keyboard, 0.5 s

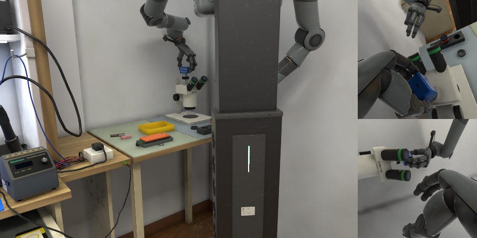R 224 216 1510, 19 38 90, -61 -68 41, 60, tips 16 8 124, 27 85 125, 6 85 125, -13 40 66. L 33 135 1687, -11 99 9, -83 -14 54, 45, tips 18 -17 124, 27 -80 125, 6 -77 124, -14 -43 57. Base. Camera 1178, -1 24 97, 100 2 0

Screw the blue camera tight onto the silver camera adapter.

L> q9 z12 thumb 0 11 0 index 1 -9 0 middle 0 -11 0 ring 0 1 2
